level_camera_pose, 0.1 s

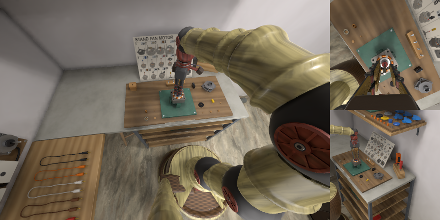R 84 511 414, 0 100 -1, 36 1 93, 28. Camera 677, 0 88 47, 100 0 0
R521628354500600499536501593028

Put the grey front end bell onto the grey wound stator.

R521615353500600499543501590045
